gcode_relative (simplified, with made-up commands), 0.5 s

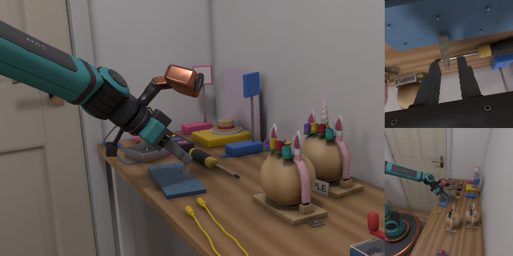R 583 162 62, 70 -10 -71, 14 99 0, 24. Base. Camera 130 -716 352, 47 85 -23, 87 -49 -6

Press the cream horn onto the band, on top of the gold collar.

G91 G1 X0.4 Y-1.3 Z-16.9
